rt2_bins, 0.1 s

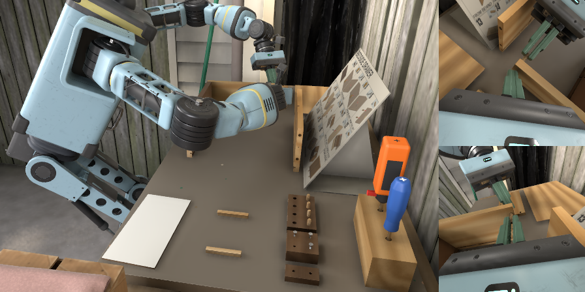R 586 -149 138, 37 89 -25, 92 -38 0, 6. L 607 -88 137, 7 -60 -80, -99 -11 0, 0. Base. Camera 154 -1257 551, 19 87 -46, 98 -22 0

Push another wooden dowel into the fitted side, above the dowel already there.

0 129 129 128 128 128 128 255 128 128 128 128 128 128 255 128 128 128
